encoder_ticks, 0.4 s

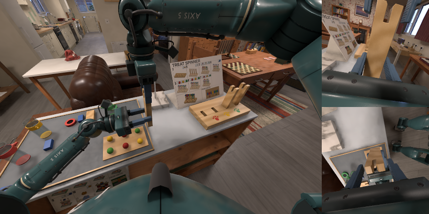R joints 117 5 -96 83 -63 90 -32, 417 51 1133, 1 1 -100, -95 -32 -1, 61. L joints 11 41 -26 120 -67 35 -64, 416 56 1031, 32 -95 2, -95 -32 0, 43. Torso joints 414. Base. Camera 113 0 1348, 74 0 -67, 0 -100 0
3382,2108,957,2989,1332,3072,1679,61,2175,2519,1757,3409,1282,2442,1320,43,414,0,0,2048

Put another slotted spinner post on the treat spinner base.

3353,2113,938,3018,1306,3037,1693,61,2175,2519,1757,3409,1283,2442,1319,33,414,0,0,2048
